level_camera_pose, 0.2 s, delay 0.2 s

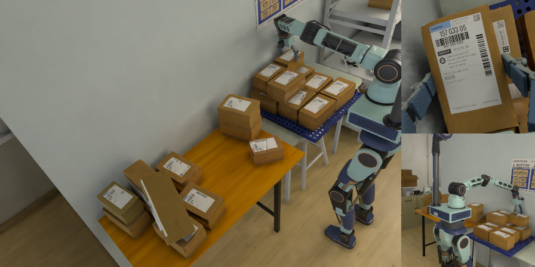R 381 1092 1746, 23 95 21, 68 0 -73, 102. Base. Camera 2027, -11 68 72, 99 16 0
R595773686523595521568500427102 B500500500

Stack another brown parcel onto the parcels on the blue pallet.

R595777686522595521568500427097
